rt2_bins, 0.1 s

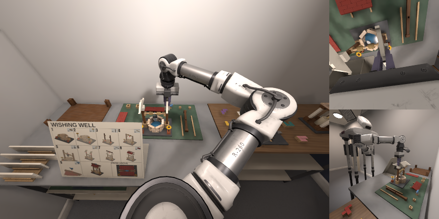R 720 1 234, -1 0 -100, 0 -100 0, 10. Base. Camera 252 2 642, 72 2 -70, 3 -100 0

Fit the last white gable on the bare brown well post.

0 128 127 126 128 128 128 254 128 128 128
